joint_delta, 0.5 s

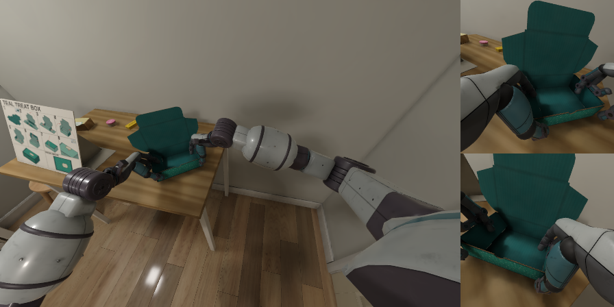R joints 66 43 -50 112 40 -63 59, 722 -78 48, 0 37 -93, 100 6 3, 42, tips 2 17 151, 22 104 153, 8 55 94. L joints 49 37 -30 113 43 -58 57, 715 85 57, 5 -64 -77, -100 -5 -2, 47, tips 21 -12 153, 21 -104 154, 8 -54 93. Torso joints 448. Base. Head -24 46. Camera 202 -33 586, 64 -28 -72, -40 -91 0

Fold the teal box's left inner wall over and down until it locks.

R500496497485520502493499t500500500i500500500m501500501 L589486409511376321503499t500500500i500500500m500500501 B500500500
